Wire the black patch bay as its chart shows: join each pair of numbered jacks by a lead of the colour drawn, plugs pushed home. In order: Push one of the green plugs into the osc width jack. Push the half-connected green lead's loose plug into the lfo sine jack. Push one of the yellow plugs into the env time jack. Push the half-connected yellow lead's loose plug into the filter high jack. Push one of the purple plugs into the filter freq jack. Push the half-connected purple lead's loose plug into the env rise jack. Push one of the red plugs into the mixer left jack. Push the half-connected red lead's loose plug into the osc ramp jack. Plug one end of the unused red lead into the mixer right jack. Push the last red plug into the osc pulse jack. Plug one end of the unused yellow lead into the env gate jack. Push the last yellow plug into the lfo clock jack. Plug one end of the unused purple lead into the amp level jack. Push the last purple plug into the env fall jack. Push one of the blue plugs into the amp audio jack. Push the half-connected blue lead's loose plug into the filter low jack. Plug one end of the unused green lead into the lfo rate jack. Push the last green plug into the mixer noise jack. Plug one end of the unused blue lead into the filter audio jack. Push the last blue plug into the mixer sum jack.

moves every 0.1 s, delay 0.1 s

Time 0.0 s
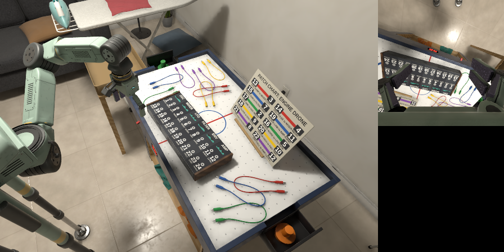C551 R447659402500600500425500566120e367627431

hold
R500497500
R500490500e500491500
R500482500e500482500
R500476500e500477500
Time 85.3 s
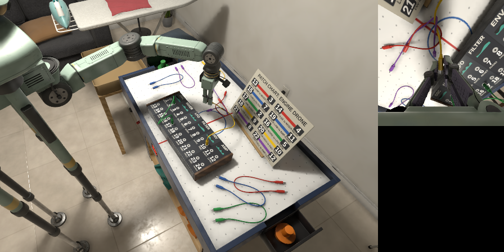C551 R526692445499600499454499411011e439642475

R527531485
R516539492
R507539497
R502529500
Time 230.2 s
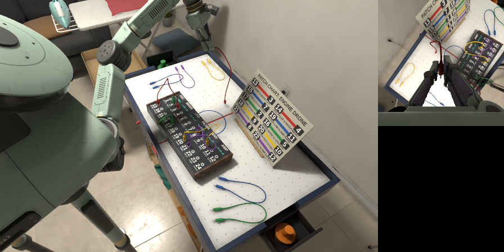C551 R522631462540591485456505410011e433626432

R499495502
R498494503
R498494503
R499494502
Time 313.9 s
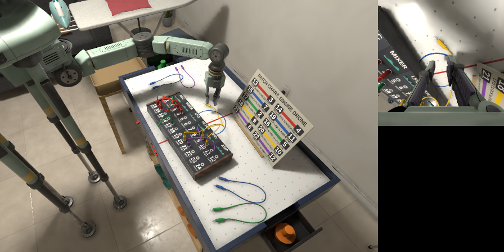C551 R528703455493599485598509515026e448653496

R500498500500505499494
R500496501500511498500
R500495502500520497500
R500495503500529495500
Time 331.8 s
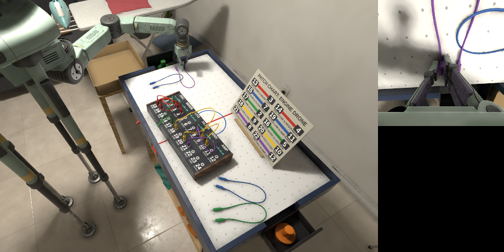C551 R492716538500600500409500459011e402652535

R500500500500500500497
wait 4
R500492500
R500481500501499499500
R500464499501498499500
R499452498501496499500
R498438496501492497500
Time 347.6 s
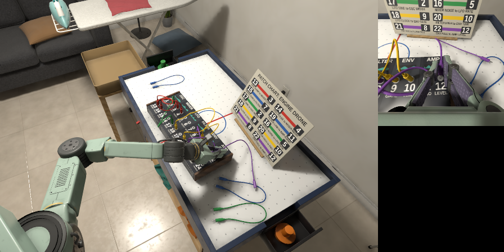C551 R533699379570561538548500412011e401678361

R496504498492499516500e518466511
R496503498491500517500e521469509
R496503498491500516500e521475506
R497503498492500516500
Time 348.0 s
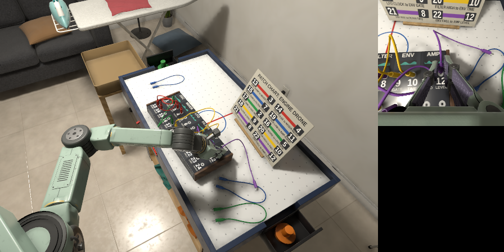C551 R532699379555578530548500412011e408665365

R496502498492499516500
R497502498491499516500
R498501498492500514500
R498501498495500509500
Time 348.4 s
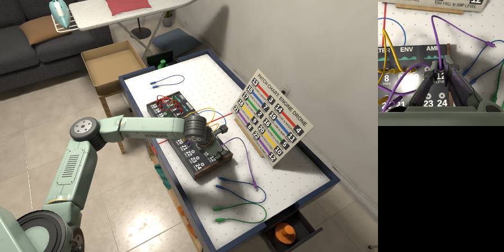C551 R532699378538590521549500413011e418657367

hold
hold
hold
hold
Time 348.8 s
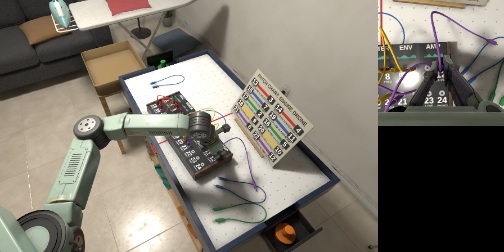C551 R531699378533592519549500413011e421655367

hold
R500503499499500501490
R500505499
R500508499
R500511499
R500510499
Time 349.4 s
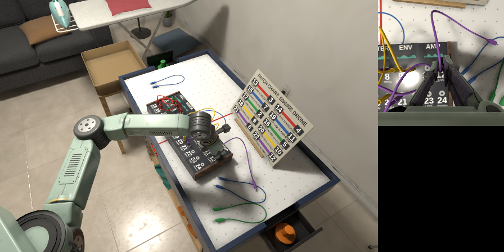C551 R531700378533592519549500413011e421655367

R500513499
R500515499
R500517499
hold
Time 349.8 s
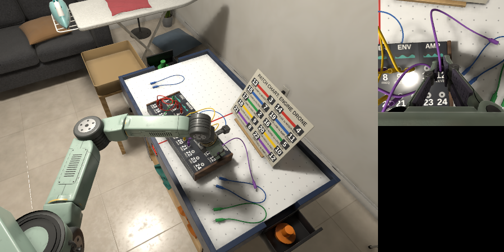C551 R531701378534592519549500413010e421656367

hold
R500507499
R500502499499500501510
R500501499
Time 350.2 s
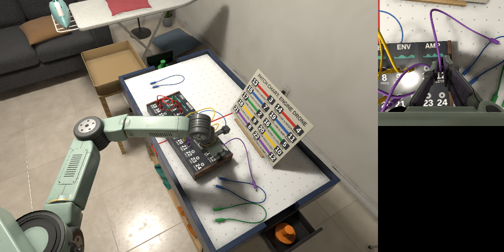C551 R531701378534592519549500413010e421656367

R500500499
hold
hold
hold
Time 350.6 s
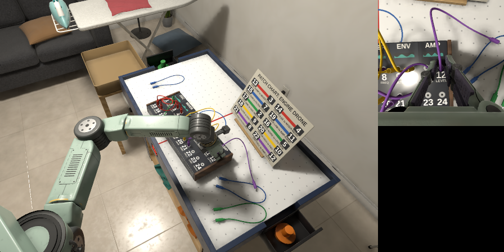C551 R531701378533593519549500413020e421656367

hold
R499497499
R497491498
R495481498
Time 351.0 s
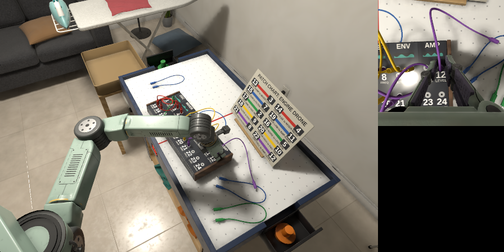C551 R531701378533593518549500413020e421655367

R494471497499499500505
R494459497498497501500
R495448497497495501500
R499439498496493501500
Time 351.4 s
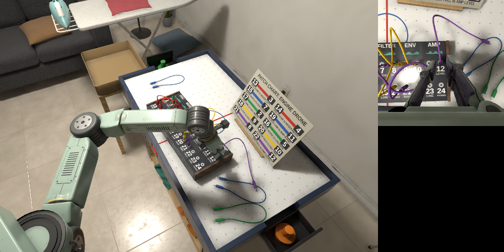C551 R529689377532593518551499414026e420649367

R504435497494490501500
R514442493490484501500
R525455486487477502500
R539474478484469505500
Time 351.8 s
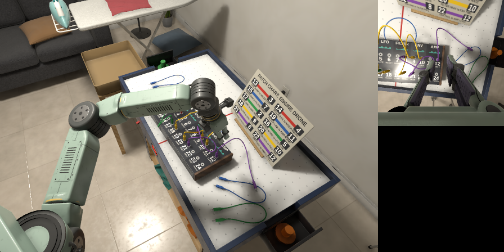C551 R531664375529595514563492423026e427635365

R551487471482462507500
R557499468482458508500e577492473
R558506467483457509500
R548520473486462509500
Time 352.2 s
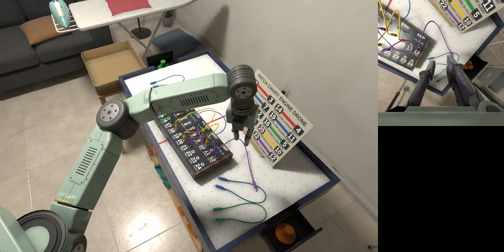C551 R550656364516599501593485467026e455627357

R537534480490469508500
R523551489493477507500
R512564496496485505500
R504570500497490503500
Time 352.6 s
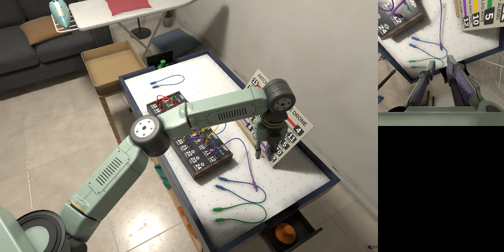C551 R566669355506599489599495513026e476632347

R501565501498493501500
R501556502499495501500
R501545501500497501500
R501530501
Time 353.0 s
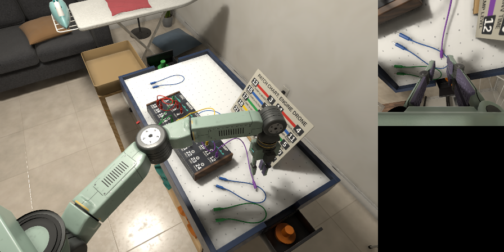C551 R567695356504599487597500525026e476645350

R500516501500499500500
R500507500
hold
hold
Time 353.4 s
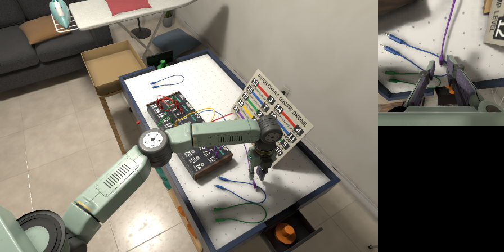C551 R567704356503599486596501526026e476650350

hold
R500506500
R500514499500501499500
R501521498
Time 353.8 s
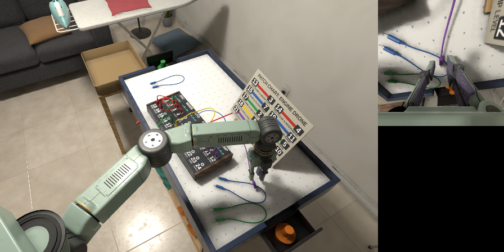C551 R567705356503599487596500526026e476650350

R501522498
R501519498
R500513499
R500506499
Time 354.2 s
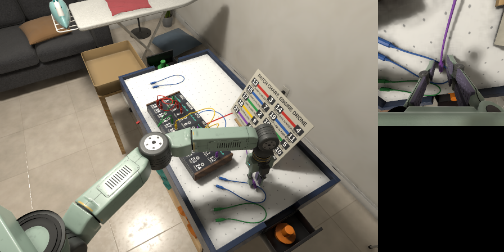C551 R568714355504599486597500525026e476654350

hold
R500500500
R500500500500500500482
hold
hold
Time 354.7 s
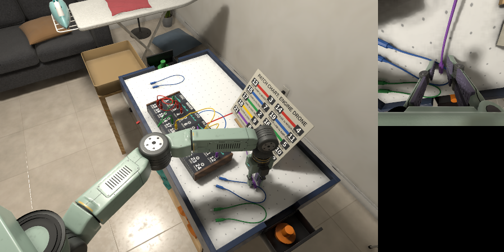C551 R567715355504599487597500525024e475655350

hold
hold
hold
hold
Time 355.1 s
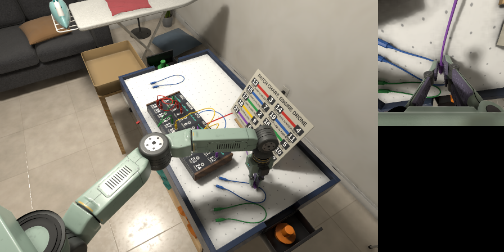C551 R568715355504599487597500525011e476655350

R500500500500500500496
hold
hold
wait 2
R500492500
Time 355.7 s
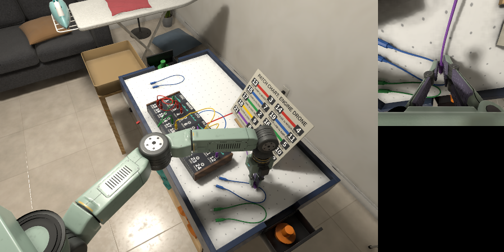C551 R568715355504599487597500525011e476655350

R500482500501501500500
R499468500503503498500
R499455500506505496500
R499443499510507495500
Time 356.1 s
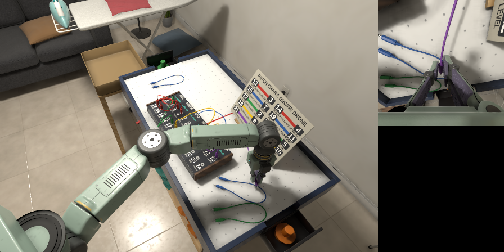C551 R567706355505599489597497523011e475651351

R499434498514510493500e486465505
R498430497518513492500e483463504
R497430497520515491500
R494437500520514493500
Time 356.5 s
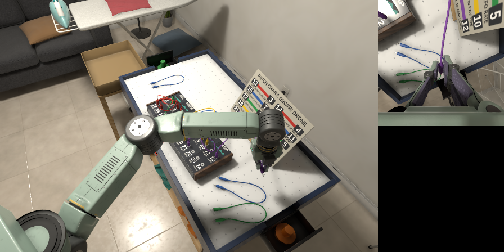C551 R567678354516598510598483505011e469637353

R489447504518514495500
R479462511515514497500
R468475519512513499500
R455487528509514502500
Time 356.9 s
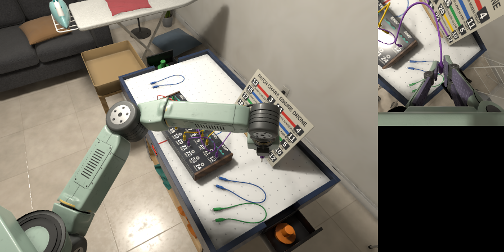C551 R560658356527592529596478480011e459623354

R447495533507515504500
R443500536506515504500
R441501537506514504500
R442502536506514505500
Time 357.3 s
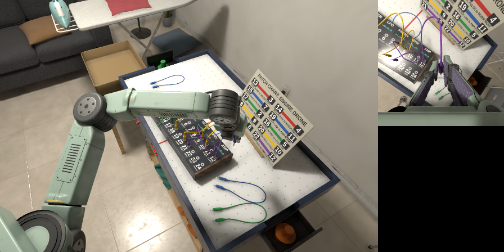C551 R538656370530589533590485458011e436622361

R444504535506514505500
R449511533506513505500e448517502
R459522528506511504500
R474537520505508503500
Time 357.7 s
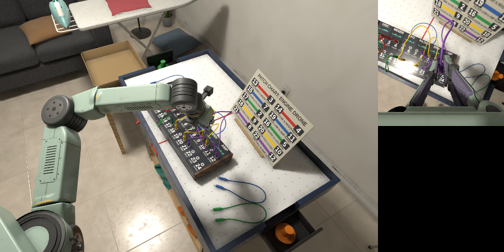C551 R516659384531588535580495441011e411627363

R486549514504505501500
R495557508502503500500
R500560505502502500500
R503551502
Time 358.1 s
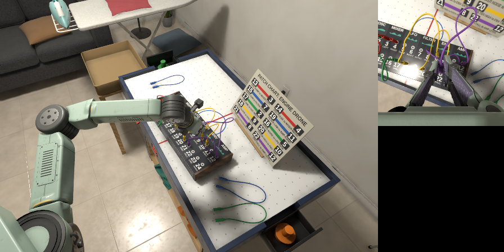C551 R510680389533587537576499435011e401638363

R502540501
R501526501
R500515501
R500507500
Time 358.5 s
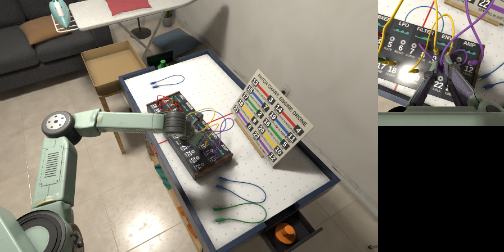C551 R511695390533586538576500435011e401646364

R500502500
hold
hold
hold
R500504500
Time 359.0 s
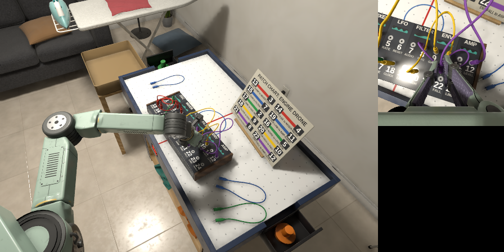C551 R511695390533586538576500435011e401647364

R499508499
R496507496
R493503493
R494503494
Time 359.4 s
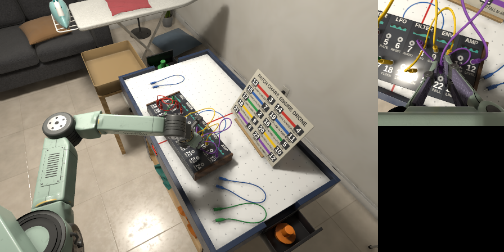C551 R511697389533586538576500435011e400648364

R497505497500500500500
R498506498
R497505497
R497504496498500501500
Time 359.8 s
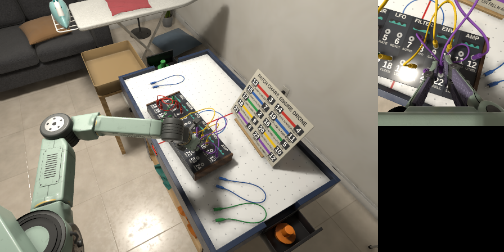C551 R509699387533586538576500435011e398649364

R496505496497500503500
R496504495496500504500
R496504495495500505500
R496504495495501505504
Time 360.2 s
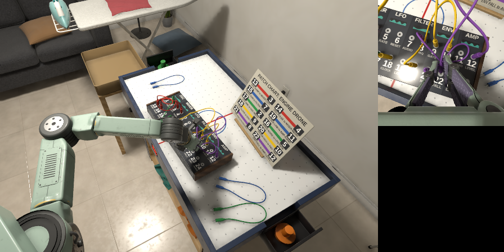C551 R509698386533587537576500435011e398648364

R496504496495500504500
R496504496496500504500
R497504496496500504500
R497503496496500504500
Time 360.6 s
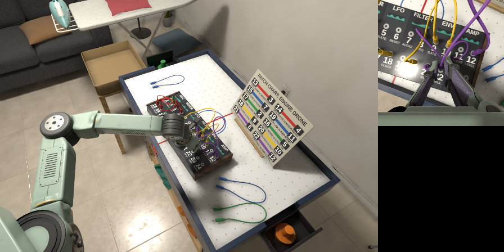C551 R508698385529590533575500434011e399647364

R497503497496500504500
hold
R498503498
hold
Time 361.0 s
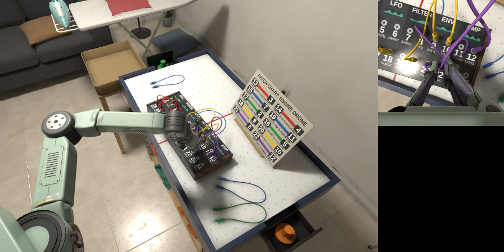C551 R507698385526592529575500434011e401646364

hold
hold
R499505499499500501490
R499507499
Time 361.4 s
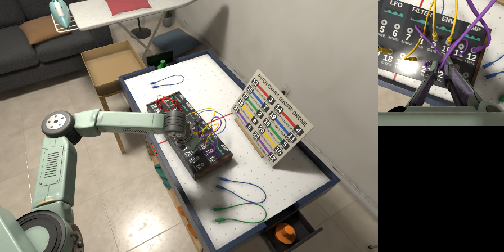C551 R507698384526592529575500434011e401646364

R499510499
R499512499
R499513499
R499515500
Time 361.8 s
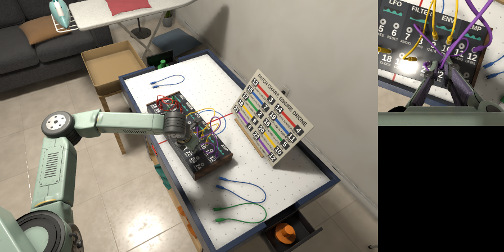C551 R507699384526592530575500434010e401647364

R500518500
R500520500
R500521500
hold
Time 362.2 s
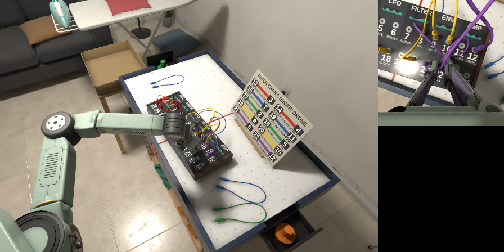C551 R507699384526592530575500434011e401647364

hold
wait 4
R500507500
R500501500498499501510
R500500500
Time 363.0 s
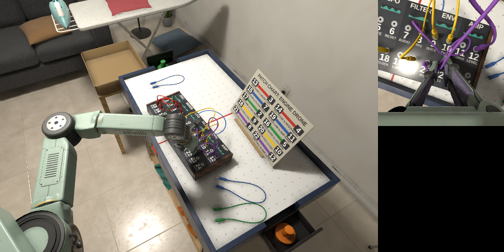C551 R507701384526592529575500434010e401648364

hold
hold
hold
hold
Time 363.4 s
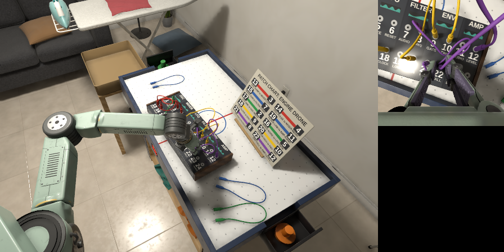C551 R507700384525593528576500435021e401647364

hold
hold
hold
R499497499
R498492498
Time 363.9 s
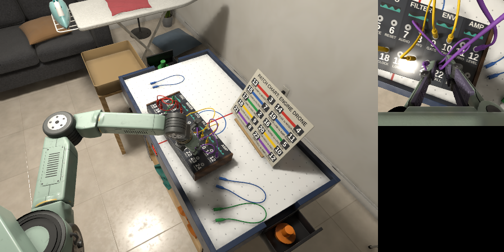C551 R507700384525593528576500435021e401647364

R496483496500501500500
R496473495500502501505
R496459494500503502500
R497448495500504502500
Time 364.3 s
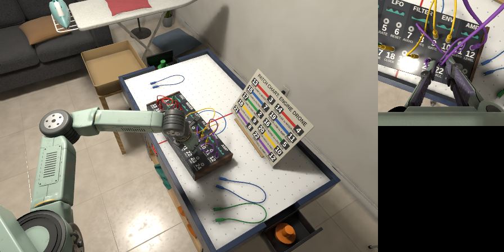C551 R505694383525593528575500433021e400644364

R499440496500507503500
R504437496500510505500e515469497
R514443491500516508500e529472499
R525457483500523511500e541473499
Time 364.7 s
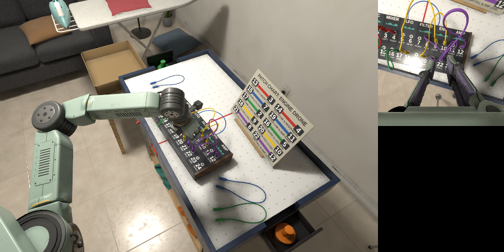C551 R505670381523594526568503427026e402632362

R538474474499531514500e555481500
R549486467498538515500e568486498
R553499464496541515500e572496496
R552509464495542514500
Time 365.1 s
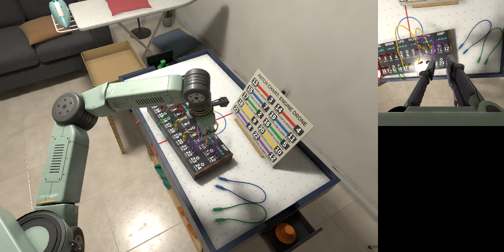C551 R519657371514598516531511405026e424623362

R543524470495536511500
R531538478496529507500
R517553488497520504500
R508563495497514502500
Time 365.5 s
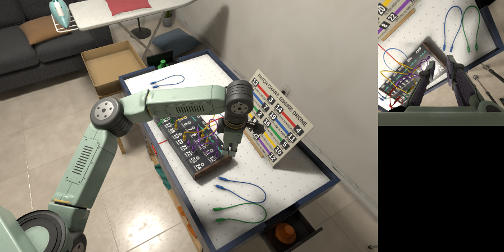C551 R537665359503600504478505402026e448627360

R502567499498509501500
R500564500498507501500
R499554500499505501500
R499543500
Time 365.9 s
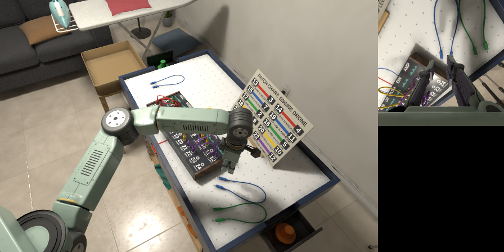C551 R539692358500600501463501407026e449641362

R500528500500501500500
R500515500
R500506500
hold
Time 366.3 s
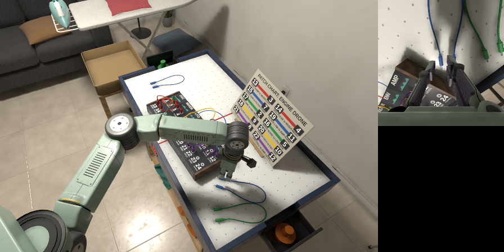C551 R539705357499600500460500408026e449647363

hold
hold
R501506501500495500500
R501513501500491499500
